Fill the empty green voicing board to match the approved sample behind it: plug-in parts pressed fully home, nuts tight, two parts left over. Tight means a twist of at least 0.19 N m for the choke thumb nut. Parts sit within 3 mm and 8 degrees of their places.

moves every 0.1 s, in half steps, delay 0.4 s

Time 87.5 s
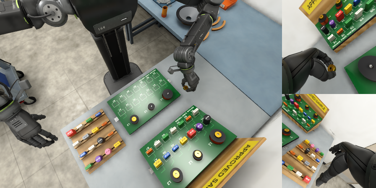C569 R413613262500600500560500420081t513490603i518589604m503590605r489590602l476588586e345570333 L553658318500600500434500575019t513478604i520448606m506446605r492466548l482466544e575599401

L379498443500488500500e394436372
L388500447500486500500e385442387
L404508456500486500500e390456407
L427514467500486500500e405470430
L453520480498488500500e430486453
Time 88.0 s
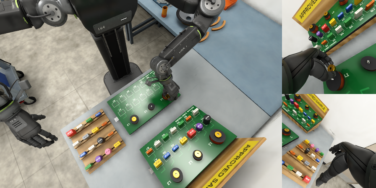C569 R413613262500600500560500420081t513490603i518589604m503590605r489590602l476588586e345569333 L530658307500600500428500569018t513478604i520448605m505446605r492465547l482465543e562590373

L478522491498488500500e455496472
L492516498
hold
hold
hold
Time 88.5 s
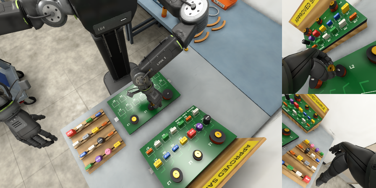C569 R413613262500600500560500420081t513490603i518589604m503590605r489590602l476588586e345570333 L510660297500600501421499561018t513478604i520448605m505447605r491465547l482465543e543581356

hold
hold
L502498502
L504498502
hold
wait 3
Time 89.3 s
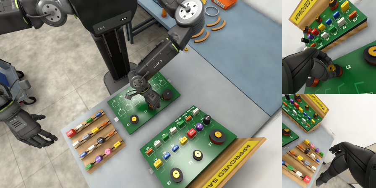C569 R413613262500600500560500420081t513490603i518589604m503590605r489590602l476588586e345569333 L509663297500600500419500558018t513478604i520448605m505447605r491465547l482465543e540581354

L502498502
L502498500
L502500500
L502502500
L500504502
L500504502
L500508504
L500510504
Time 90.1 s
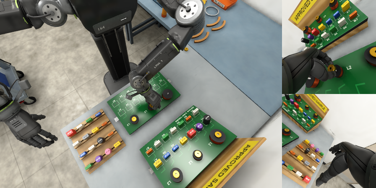C569 R413613262500600500560500420081t513490603i518589604m503590605r489590602l476588586e345569333 L509662296500600500419500558018t513478604i520448605m505447605r491465547l482465543e540581354

L500512504
hold
hold
hold
L502500504500504500500
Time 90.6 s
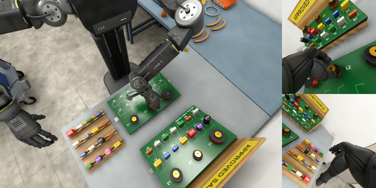C569 R413613262500600500560500420081t513490603i518589604m503590605r489590602l476588586e345569333 L509664296500600500419500558018t513478604i520448605m505447605r491465547l482465543e540582354

L500500506500516500500
L500500506500556500500
L500500506500596500500t500484496r500499500e570506543
L500500506500628500500
L500500506500644500500
L500500506500650500500
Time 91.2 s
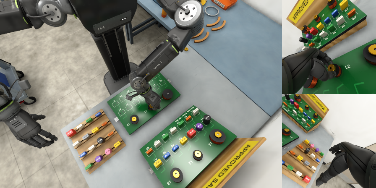C569 R413613262500600500560500420081t513490603i518589604m503590605r489590602l476588586e345569333 L509665296500600500420500560018t514478604i520448605m505447605r491465547l482465543e540583354

L502500506500644502500t499489497i499507498m500505498e538470534
L502500504498610502500t499497499i499503499m500502499
L502498504496566502500t500501500i499500500m500501500e513488513
L502498504496524502500t500502500i500499500m500499500
L502500504498490502500t500502500i500499500e515534511
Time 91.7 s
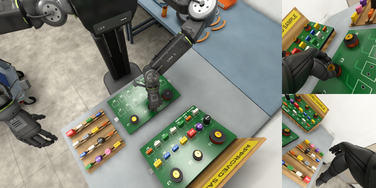C569 R413613262500600500560500420081t513490603i518589604m503590605r489590602l476588586e345569333 L509665296500600501476499597018t514478604i520447605m505447605r491464547l482465543e553581363

L502502504500444502500t500503500i500498500m500498500
L502500502500402500500t500506500i500494500m500494500r500501501l500500501e498568498
L502498502498370500500t499506500i499490499m500491500r500500503l500501501e473560475
L500496500496354498500t499504500i499491499m501492500r500502505l500501503e446540452
L498496502496350498500i500496499m501497500r500501503l501502505e419522433
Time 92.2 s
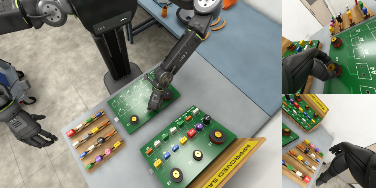C569 R413613262500600500560500420081t513490603i518589604m503590605r489590602l476588586e345569333 L509665297500600501531499595022t514479604i521444606m504444605r491464547l482465543e557579367

L498496502496356496500i500501500r500502504e401492424
L498496504498394496500l500500503
Lr500501503l500500502
hold
hold
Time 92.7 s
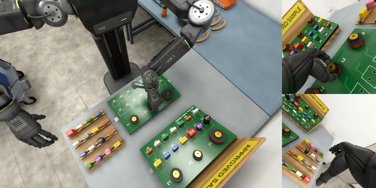C569 R413613262500600500560500420081t513490603i518589604m503590605r489590602l476588586e345570333 L509666297499600501454498589038t513485604i520434605m505435605r492465551l482466545e551589362

Lr500499501l500500501
hold
L502498500e492492494
L512498493e492482494
L524498489e494474494
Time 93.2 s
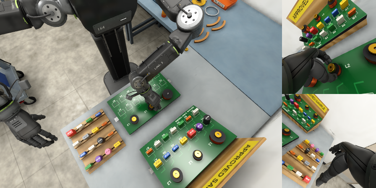C569 R413613262500600500560500420081t513490603i518589604m503590605r489590602l476588586e345569333 L509665297500600500419500559036t513485604i520437605m505436605r492467554l482467549e542588355

L528498493e500478498
L526498501
L526498505t499496500
L530500505
L530500497t498491500
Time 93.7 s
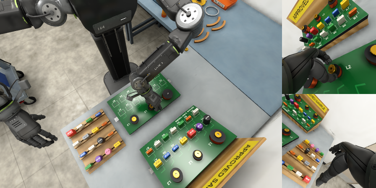C569 R413613262500600500560500420081t513490603i518589604m503590605r489590602l476588586e345569333 L510665296500600500419500559036t513485604i520437605m505436605r492466555l482467550e541585355

L527498487t499489499
L517498477t501487499
L505498472t504488499
L491498472t506490499
L477498479t507495500
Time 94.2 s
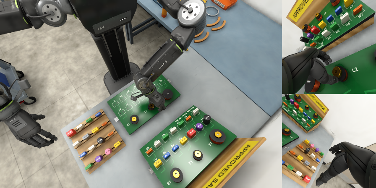C569 R413613262500600500560500420081t513490603i518589604m503590605r489590602l476588586e345570333 L515665296500600501419500559043t511492605i520437605m505436605r492466555l482467550e543583356

L472500491t506500501
L472500503t505504501
L477500515t502507501
L483500523t501510502
L489500526t498513502
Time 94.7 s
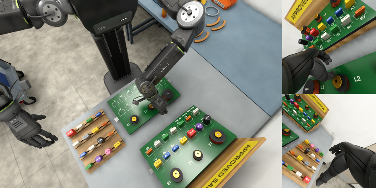C569 R413613262500600500560500420081t513490603i518589604m503590605r489590602l476588586e345570333 L517665291500600501419500559028t511477603i520437605m505436605r492466555l482467550e541585355

L497500530t495516502e506490502
L507500530t491518502e510492506
L517500527t490517501
L525500519t489510500
L528500509t488501499
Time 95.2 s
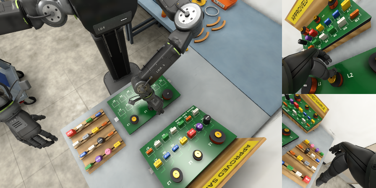C569 R413613262500600500560500420081t513490603i518589604m503590605r489590602l476588586e345569333 L512665292500600500419500558025t521474603i520437605m505436605r492466555l482467550e540585354

L528500495t492497500
L523500487t495495500
L513498479t502493500
L503498476t505492500
L491498476t508492500
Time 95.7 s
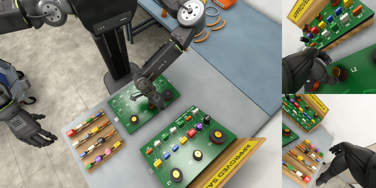C569 R413613263500600500560500420081t513490603i518589604m503590605r489590602l476588586e345570333 L514665296500600500419500558046t512495604i520437605m505436605r492466555l482467550e543584356

L479498479t510492500
L471500487t513494501
L468500497t515499501
L471500513t513505502
L477500523t508509502
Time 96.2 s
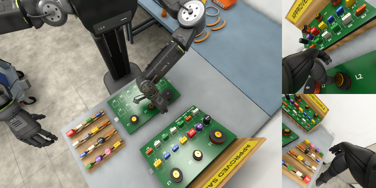C569 R413613263500600500560500420081t513490603i518589604m503590605r489590602l476588586e345570333 L517665292500600501419500559038t503487603i520437605m505436605r492466555l482467550e542584356

L489500528t503511502e502492500
L499500530t498512502
L509500528t497512501
L515500523t495509500
L523500517t493505500
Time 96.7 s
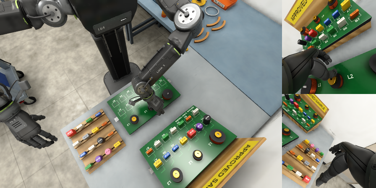C569 R413613262500600500560500420081t513490603i518589604m503590605r489590602l476588586e345570333 L512665291500600500419500559027t521476603i520437605m505436605r492466555l482467550e540585354

L526500509t491501500
L530500499t490497500
L528500489t490492500
L519500479t490487499
L509498472t494483499
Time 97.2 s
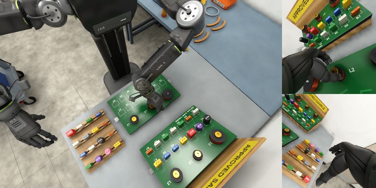C569 R413613262500600500560500420081t513490603i518589604m503590605r489590602l476588586e345570333 L513665295500600500419500558044t523493604i520437605m505436605r492466555l482467550e542584355

L493498472t499483499
L481498477t505485500
L472498489t508491500
L470500501t510497501
L473500513t510502502
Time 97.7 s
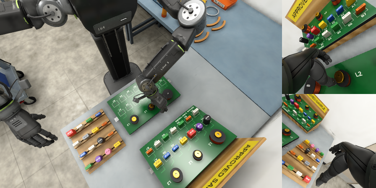C569 R413613263500600500560500420081t513490603i518589604m503590605r489590602l476588586e345570333 L517666293500600501419500559043t504492603i520437605m505436605r492466555l482467550e543584356

L479500523t509507503
L489502526t506512503e498494498
L495502530t503518503e504492502
L503502530t499522503
L511502528t494526503
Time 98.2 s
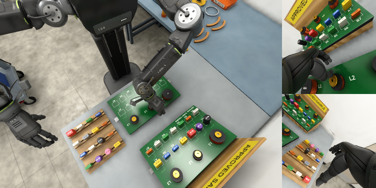C569 R413613262500600500560500420081t513490603i518589604m503590605r489590602l476588586e345570333 L514665290500600500419500559023t509472602i520437605m505436605r492466555l482467550e540585354

L517502523t492529504
L523502517t488531503
L524502511t484532502
L524504501t478529501
L518504491t473521499
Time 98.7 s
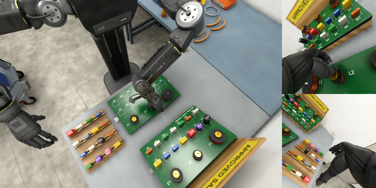C569 R413614262500600500560500420081t513490603i518589604m503590605r489590602l476588586e345569333 L513665293500600500419500558021t527470601i520437605m505436605r492466555l482467550e541583355

L509502482t475505499
L495500476t482492499
L481500477t489487500
L476500489t496483501
L474500499t505482502
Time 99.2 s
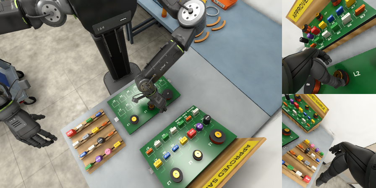C569 R413613263500600500560500420081t513490603i518589604m503590605r489590602l476588586e345569333 L516665294500600500418500558059t518508603i520437605m505436605r492466555l482467550e543584356

L478500511t511481502
L485500517t517482502
L493500520t520484502
L497498520t521486502
L491498522t520487501e500490498
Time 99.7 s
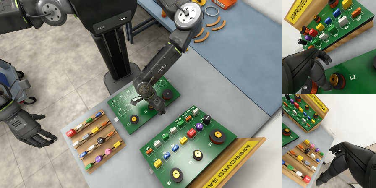C569 R413613262500600500560500420081t513490603i518589604m503590605r489590602l476588586e345570333 L514665291500600501419500559049t493498601i520437605m505436605r492466555l482467550e540585354

L481500523t519486500e494492496
L483500517t515487499
Lt510489499
Lt504494499
Lt501498500
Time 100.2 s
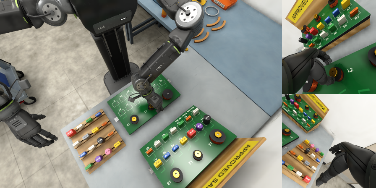C569 R413613262500600500560500420081t513490603i518589604m503590605r489590602l476588586e345570333 L511665295500600500419500559039t507488604i520437605m505436605r492466555l482467550e541585355

L500498504t499500500
Lt497502500
L502498502t496503501
L512498495t494504501
L522498489t494505501
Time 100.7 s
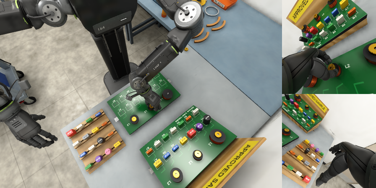C569 R413613262500600500560500420081t513490603i518589604m503590605r489590602l476588586e345570333 L509666296500600500419500559028t522477603i520437605m505436605r492466555l482467550e540584354

L528498493t495505500
L528500501t495502500
L528500507t494498499
L530500505t494494499
L530500497t495491499
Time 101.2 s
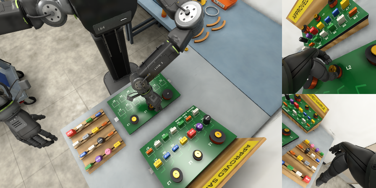C569 R413613262500600500560500420081t513490603i518589604m503590605r489590602l476588586e345570333 L511665295500600500419500559036t517485605i520437605m505436605r492466555l482467550e540584354

L525500487t498489499
L515498477t501489500
L503498474t504492500
L489498474t504496500
L479500481t505499500
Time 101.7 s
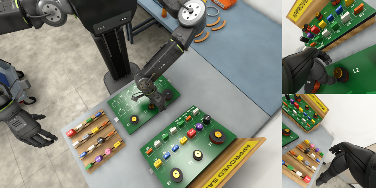C569 R413613262500600500560500420081t513490603i518589604m503590605r489590602l476588586e345570333 L516666295500600500419500559040t508489604i520437605m505436605r492466555l482467550e543584356

L474500493t506502501
L472500503t505505501
L475500515t505508502e486500491
L479502523t504512502e494496496
L487502529t501515502
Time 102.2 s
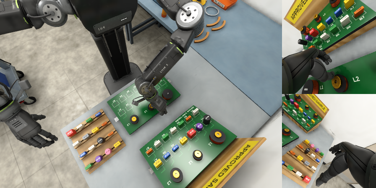C569 R413613262500600500560500420081t513490603i518589604m503590605r489590602l476588586e345570333 L516665291500600501419500559028t509477603i520437605m505436605r492466555l482467550e541585355

L497502532t497518502
L507502532t493519502
L517502527t492516501
L525500517t491508500
L526500507500500500500t492500499
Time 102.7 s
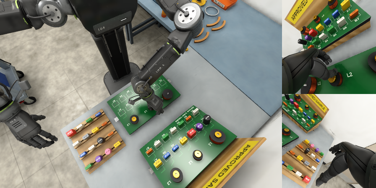C569 R413613262500600500560500420081t513490603i518589604m503590605r489590602l476588586e345569333 L512665292500600500419500559028t521477603i520437605m505436605r492466555l482467550e539584354

L526500497t494497499
L521498487t496494500
L513498479t499492500
L505498474t502491500
L493498474t505489500
